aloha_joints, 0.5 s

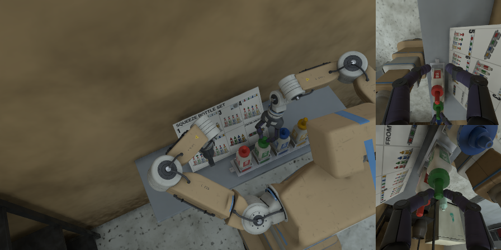R joints 100 -2 -104 86 -58 20 -26, 324 44 1007, -18 30 -94, -87 -50 0, 14, tips 0 -15 146, 0 15 146. L joints 124 45 -119 123 -74 17 -16, 332 305 1060, 0 0 -100, 100 0 0, 26, tips 0 22 146, 0 -21 146. Torso joints 578. Base. Camera -113 416 2286, 45 -7 -89, -40 -91 -13
[2.167, 0.791, -2.074, 2.139, -1.295, 0.303, -0.281, 0.21, 0.000, 0.022, 0.146, 0.000, -0.021, 0.146, 1.745, -0.038, -1.815, 1.505, -1.006, 0.356, -0.461, 0.11, 0.000, -0.015, 0.146, 0.000, 0.015, 0.146, 0.578, 0.000, 0.000, 0.000]

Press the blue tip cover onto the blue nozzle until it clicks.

[2.167, 0.791, -2.074, 2.139, -1.295, 0.303, -0.281, 0.21, 0.000, 0.022, 0.146, 0.000, -0.021, 0.146, 1.745, -0.038, -1.815, 1.506, -1.006, 0.355, -0.461, 0.20, 0.000, -0.021, 0.146, 0.000, 0.020, 0.146, 0.578, 0.000, 0.000, 0.000]
